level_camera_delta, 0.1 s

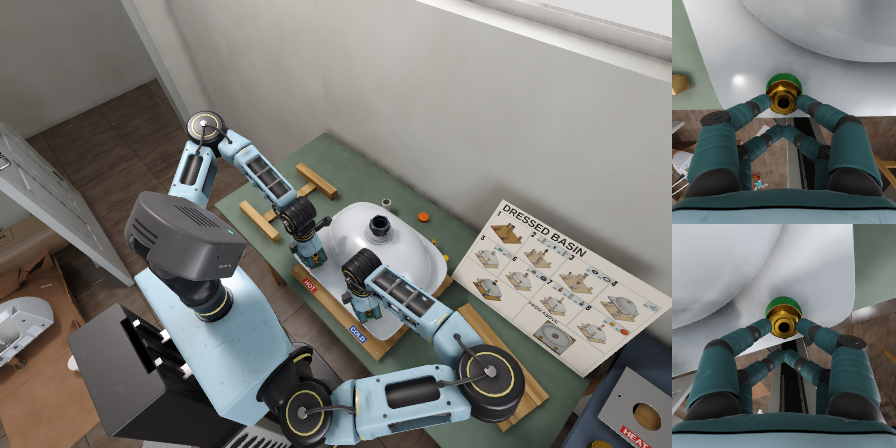R 10 857 338, 0 100 0, 39 0 -92, 22, tips 19 -19 130, 19 19 130, -19 5 126, -19 -5 126. L -136 857 495, 0 100 1, 66 0 -75, 23, tips 19 19 130, 19 -20 131, -19 -7 127, -19 5 127. Base. Camera 1013, -6 81 58, 100 7 0

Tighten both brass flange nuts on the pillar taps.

R499500512500575500485t500520492i500469485m500485491r500515491 L495502511500576500485t500484494i500525489m500511494r500489494
